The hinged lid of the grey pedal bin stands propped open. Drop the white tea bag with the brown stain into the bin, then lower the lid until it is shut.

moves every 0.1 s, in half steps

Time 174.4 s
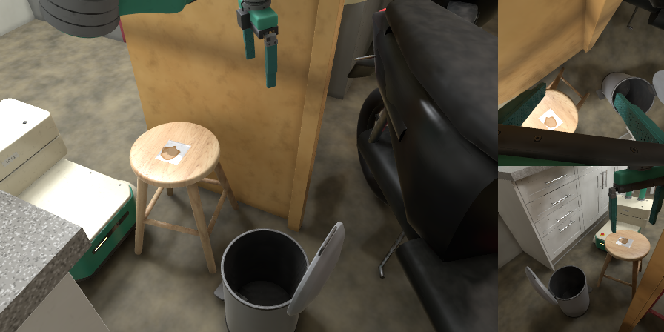C546 R513629460508600506537503407128e448548381

R500500500500500500497
R494508501500504498500
R484518502499508494493
R468534502497514488500
R455550505496522483493
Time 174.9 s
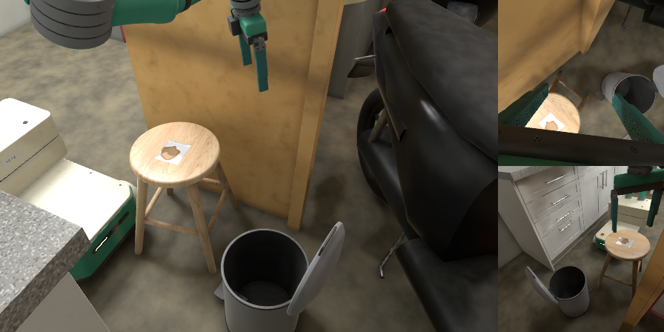C546 R508635461514599504529499404111e445552379

R445562506494526481500
R443564507494528479494
R441564505495528477500
R441564507495528477493
R439562507495528477500
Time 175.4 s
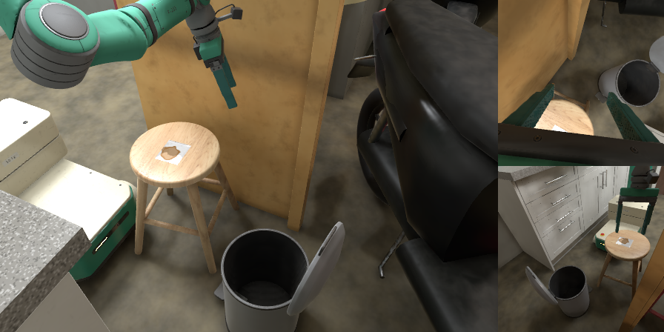C546 R493652462533594493503492400098e433568379

R439562505495528477493
R439562505495528477500
R439564505495528477493
R439564505494530479500
R439562505492530479493
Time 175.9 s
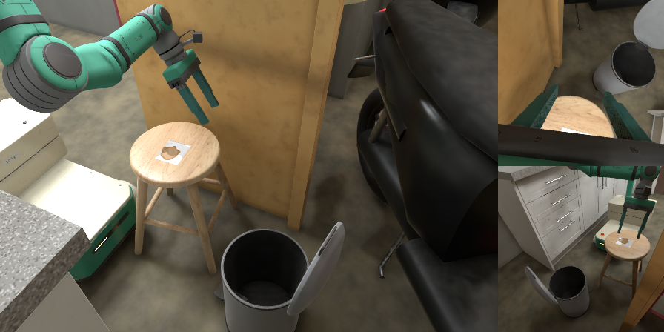C546 R477668464547585478474490404077e420586386

R439562505493528477500e450564550
R437562503495528477493
R435562502495528477500
R435562502494528479494
R435562504494528479500
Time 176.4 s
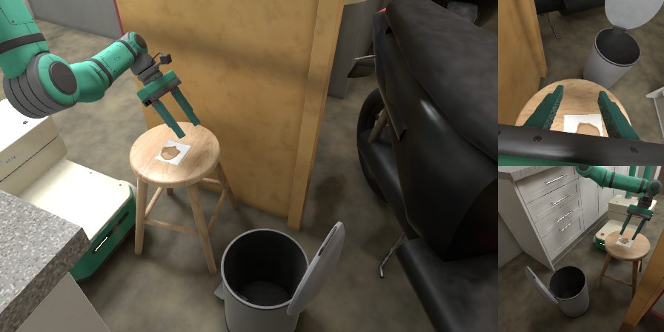C546 R461684464556574463451493413064e407601400

R435562504494530479495
R439556505494528479500
R447550504494524483500
R460538501495516487500
R474524501499510492500
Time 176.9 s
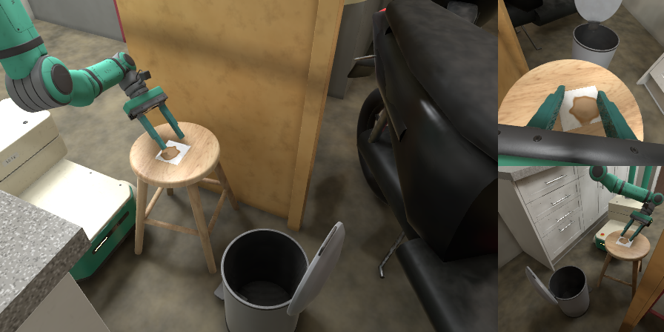C546 R446698465557562446432500427059e395611417

R486510500500506496500
hold
hold
hold
R500504500500500500504
